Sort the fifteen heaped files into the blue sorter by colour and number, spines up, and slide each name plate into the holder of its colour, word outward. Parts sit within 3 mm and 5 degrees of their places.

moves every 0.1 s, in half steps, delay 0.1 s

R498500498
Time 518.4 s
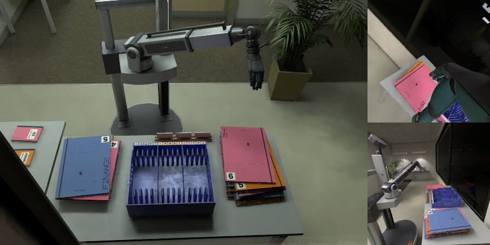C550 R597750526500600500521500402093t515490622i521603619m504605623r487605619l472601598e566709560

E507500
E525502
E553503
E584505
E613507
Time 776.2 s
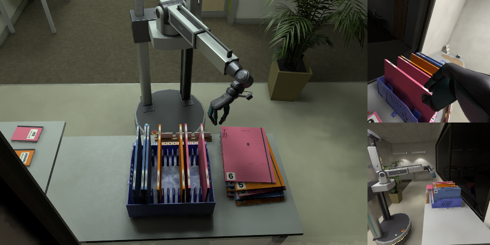C550 R553763467494591460405482473012t515534622i521561622m504561623r488562619l472564608e568724520

B495552500
B495548500
B495543500
B496537500
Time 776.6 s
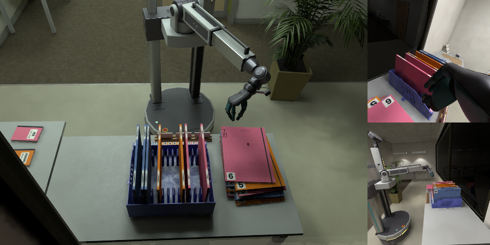C550 R572763474494591460405482473012t515534622i521561622m504561623r488562619l472564608e588724527

B497531500
B498526501
B499519501
B499513500
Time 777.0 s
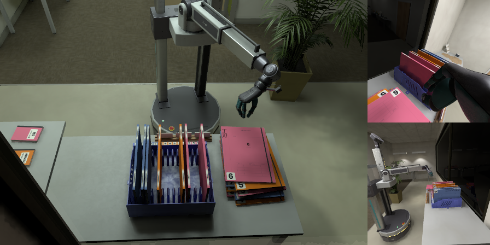C550 R583763478494591460406482473012t515534622i521561622m504561623r488562619l472564608e599724530

hold
hold
hold
hold
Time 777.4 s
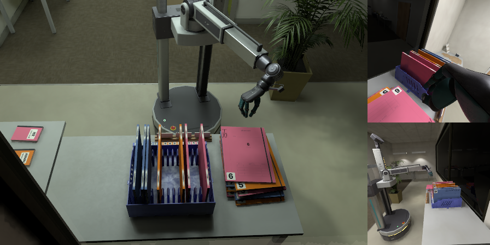C550 R584763478494591460405482473012t515534622i521561622m504561623r488562619l472564608e600724531

hold
hold
hold
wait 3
R502500500496498504500t500496500i500503500m500504500r500503500l500503500
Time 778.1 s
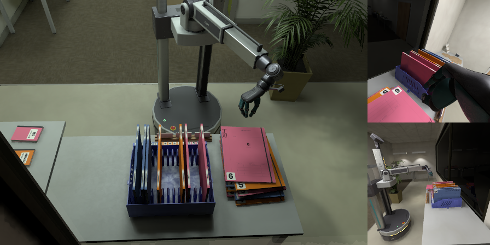C550 R584763478494591460405482473012t515534622i521561622m504561623r488562619l472564608e600724531

R506500501491496507500i500504500r500504500l500504500
R508502501487496507500
R506504499483494508500
R508504501481488510500
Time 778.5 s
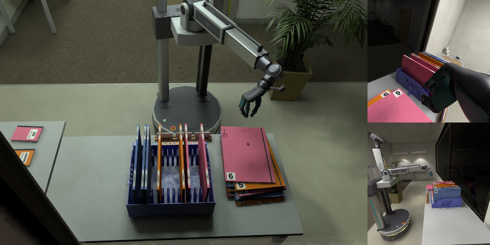C550 R585763478491588453407476472019t515530622i521565623m504565623r487565620l472567608e602728534

R508504501479484510500
R508506501475480510500
R508506501473476510500
R508506503473472510500
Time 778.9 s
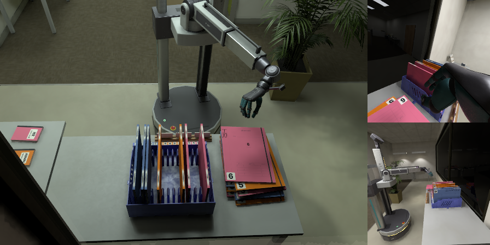C550 R588764478491578438414463466019t515530622i521565623m504565623r487566620l472568608e601736543

R508508501473468512500
R508508501473464512500
R508510499475460512500
R506510499477458512500
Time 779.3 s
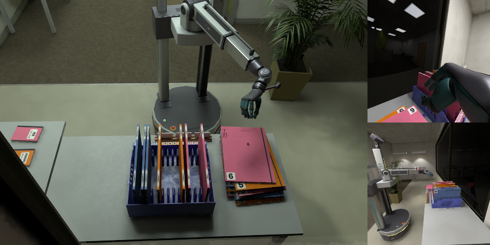C550 R590765478502565424427449454019t515530622i521565623m504565623r487566620l472568608e593747552

R508510499481458514500
R508512499485458515500
R508512497486458517500
R511510495488460519500
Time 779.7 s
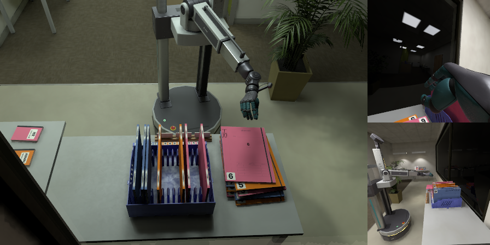C550 R593767477517557419446437444019t515530622i521565623m504565623r487566620l472568608e585753555

R511512495492464519500
R512512495492470521500
R512512495492474525500
R514514495489478527500
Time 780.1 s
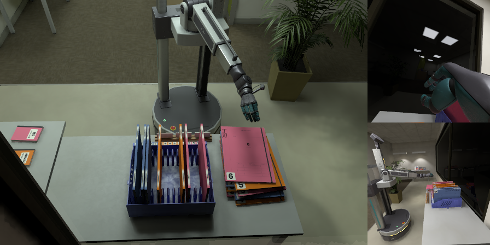C550 R597769477530555422475426438019t515530622i521565623m504565623r487566620l472568608e575758554

R512516495487482527500
R514516495485484527500
R516516497485482527500
R518518498487480529500
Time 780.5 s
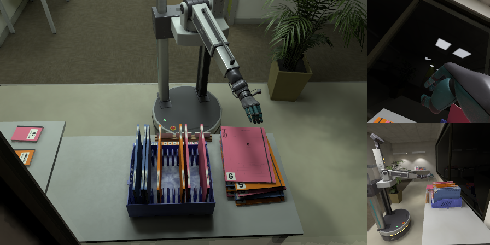C550 R600773476529554421499418443019t515530622i521565623m504565623r487566620l472568608e573763552

R516520497487480531500
R516518495489480531500
R516518495491478531500
R516520495493478532500
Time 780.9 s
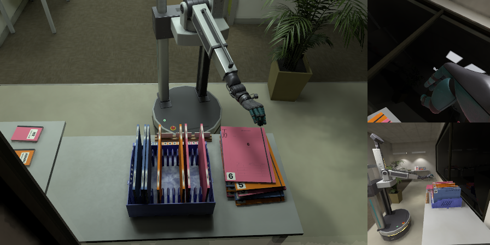C550 R604777476528554421526416452019t515530622i521565623m504565623r487566620l472568608e570766549

R516520495493480532500
R516520495495480534500
R516520497495480534500
R516520497497482534500
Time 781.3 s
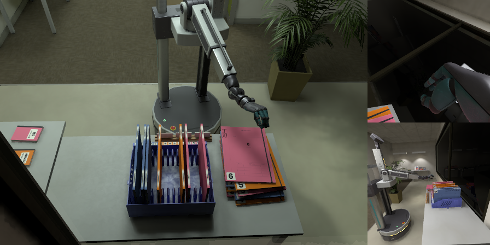C550 R607781475526557422552424461019t515530622i521565623m504565623r487566620l472568608e569765545

R518522498497482534500
R518522496499484534500
R518524496499484534500
R516524497499484532500
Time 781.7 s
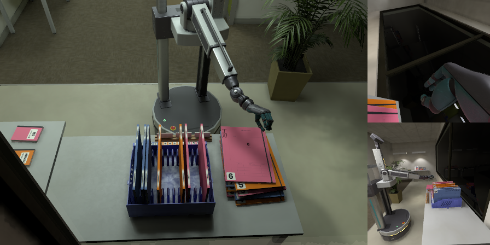C550 R611786475521562424573438470019t515530622i521565623m504565623r487566620l472568608e570764541

R516524497499480530500
R514522495501478530500
R514522495505476529500
R514522495507474529500
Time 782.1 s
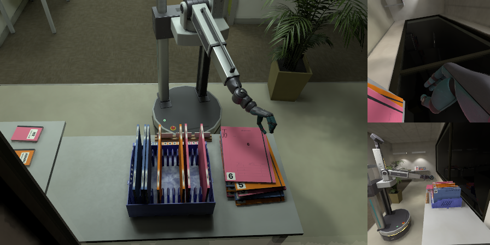C550 R615791475517566427588457482019t515530622i521565623m504565623r487566620l472568608e572761535

R512524495509474529500
R512522495511476529500
R512520495513478529500
R514520497513480529500
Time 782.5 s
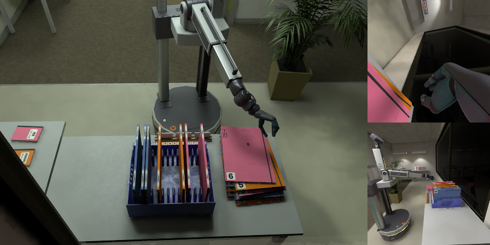C550 R618796474515574435597477497019t515530622i521565623m504565623r487566620l472568608e575757526

R514520497514484527500
R514520495514486527500
R514520495512488527500
R514518497510492525500
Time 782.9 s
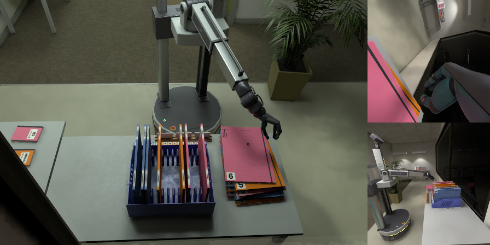C550 R621801474507582443600497507019t515530622i521565623m504565623r487566620l472568608e582754519

R512518497508496523500
R510518497506496521500
R512516497504498518500
R512516499503498516500
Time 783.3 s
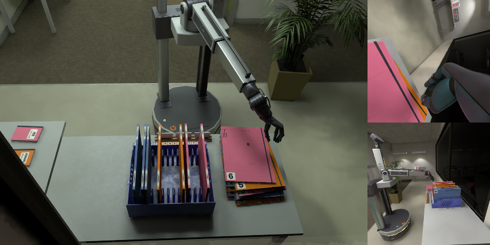C550 R623806473495585448599513512019t515530622i521565623m504565623r487566620l472568608e590753515

R510514499501500514500
R508514499499500512500
R506512499499500510500
hold
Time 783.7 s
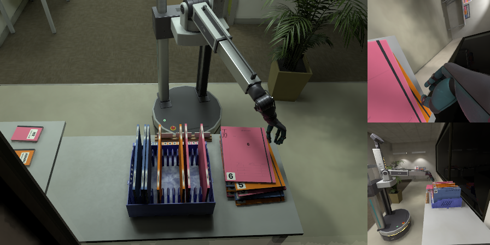C550 R625809473487584448597523512019t515530622i521565623m504565623r487566620l472568608e596754515

R500502500
hold
hold
R471516491t500499500i500501500m500501500r500501500l500501500
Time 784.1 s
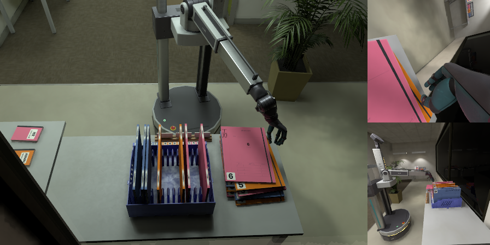C550 R626809473485584448596524512019t515530622i521565623m504565623r487566620l472568608e597754515

R443534487t500497500i500503500m500503500r500503500l500503500
R435546484500502500500i500503500
R447550487
R469544491
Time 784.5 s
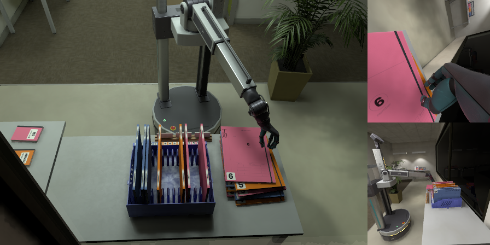C550 R615818471485584448596524511025t515528622i521568623m504568623r487568620l472570608e587762513

R488534497
R498518500
R498510500
Ri501503499
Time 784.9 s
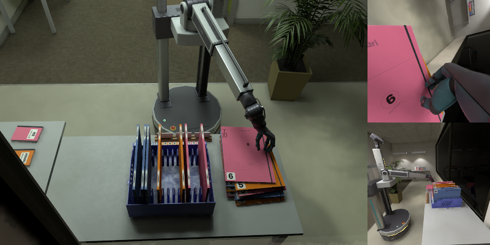C550 R613822471485584448597523511024t515527622i520566623m504568623r487569620l472570608e586765513

Ri502503499
R498506498i502504499
R510492497
R524480498
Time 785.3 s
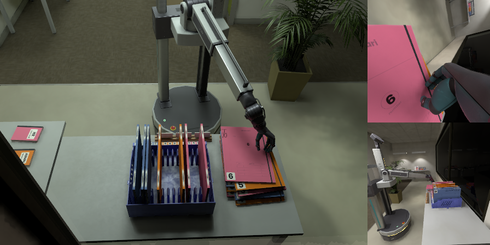C550 R614821471485584448597524511025t515527622i521568622m504568623r487569620l472570608e587765513

R547480496i501502501
R556492497i500499501
R534512499
R498524500i499498500
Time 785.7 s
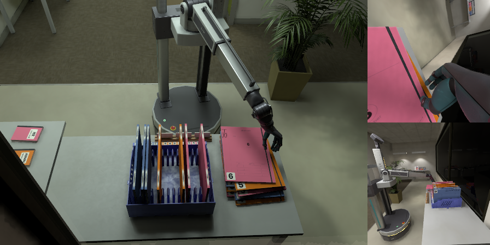C550 R623820470484584448596524511026t515527622i522569623m504568623r487569620l472571608e595764512

R462518501
R442506501
R434500502
R440500500
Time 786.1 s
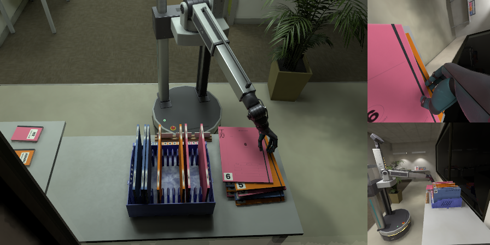C550 R615822470485584448596524511026t515527622i521569623m504568623r487569620l472571608e589766512

R460500498
hold
hold
hold
R482500500
